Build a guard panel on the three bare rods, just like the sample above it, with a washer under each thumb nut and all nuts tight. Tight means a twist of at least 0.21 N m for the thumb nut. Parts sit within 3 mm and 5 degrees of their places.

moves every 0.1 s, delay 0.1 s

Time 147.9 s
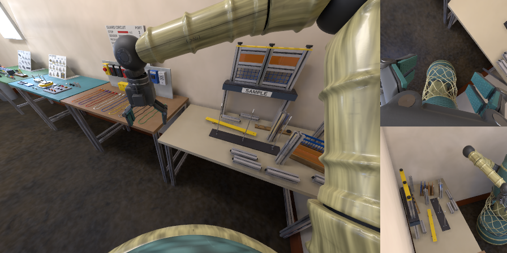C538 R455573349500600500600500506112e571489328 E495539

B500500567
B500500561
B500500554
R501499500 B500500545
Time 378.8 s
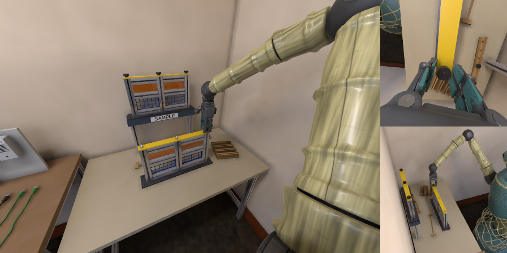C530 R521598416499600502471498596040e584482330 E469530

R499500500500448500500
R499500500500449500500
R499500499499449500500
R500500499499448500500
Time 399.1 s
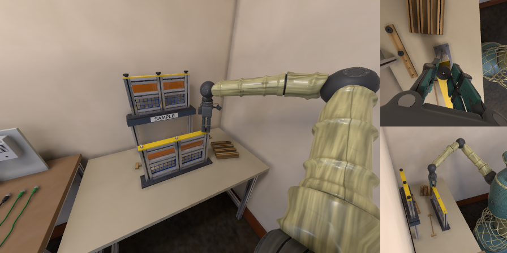C530 R521599416500600498477498403029e615522345 E469530

R499499498500552500500
R498499499500552500500
R498499499500552500500
R498499499500552500500e487475490
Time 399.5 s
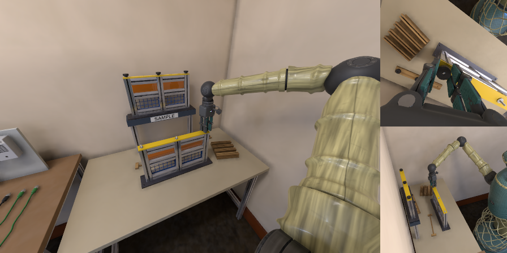C530 R521599416499600498414498448029e612515342 E469530

R498499499500553500500
R498499499500552500500
R498499499500552500500
R498499499500552500500
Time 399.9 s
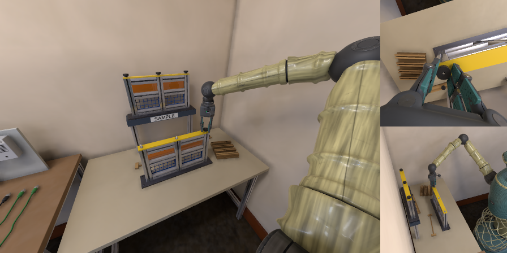C530 R521599416498600500403498525029e606504338 E469530

R498498499500552500500
R498498499500552500500
R498498499500552500500e465468487
R498498499500545500500
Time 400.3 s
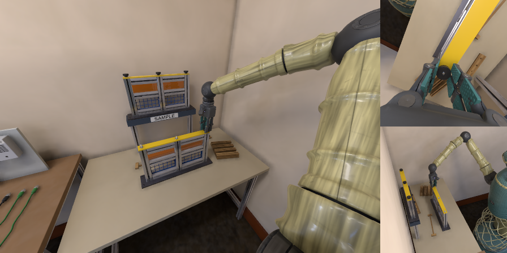C530 R521599416498600501450498586029e595492333 E469530

R498498499500531500500
R499498499500518500500
R498498499
hold
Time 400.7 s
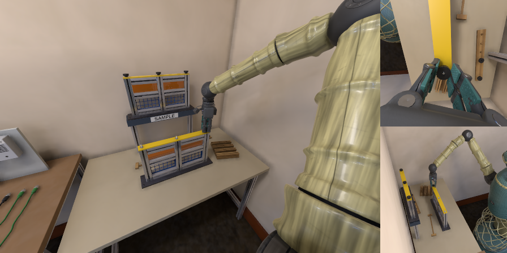C530 R521599416498600502496498600029e585483330 E469530

R499498499500500500500
hold
R499498499500500500515
R498498499500500500511
hold
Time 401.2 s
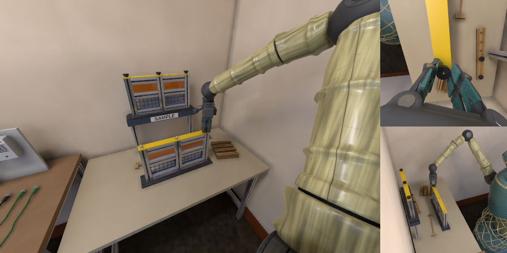C530 R521599416498600502500498600031e585483330 E469530

R500499499
R500500500500495500500
R500501500500487500500
R500500500500475500500
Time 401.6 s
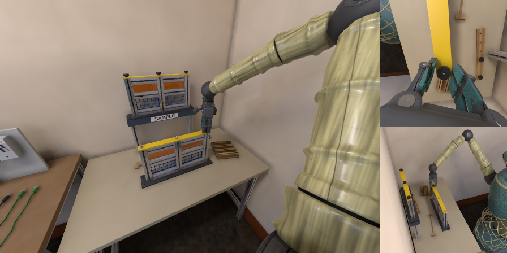C530 R521599416499600502499498600040e585483330 E469530

R500500499500460500500
R500500500500450500500
R500500500500448500500
R499500500500448500500
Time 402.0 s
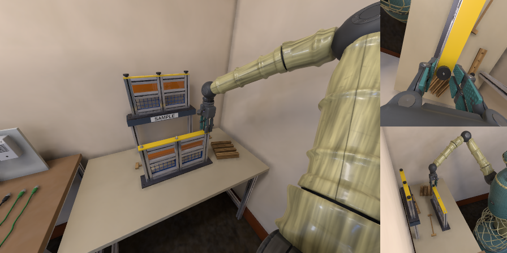C530 R521599416498600501453498588040e597492334 E469530

R499500499500449500500
R499500499500449500500
R500500500500448500500
R500500500500448500500
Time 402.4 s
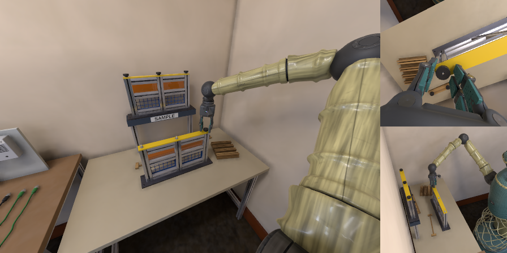C530 R521599416498600499402498519040e607505338 E469530

R499500499500447500500
R499500499500448500500
R500500499500448500500
R500500500500448500500
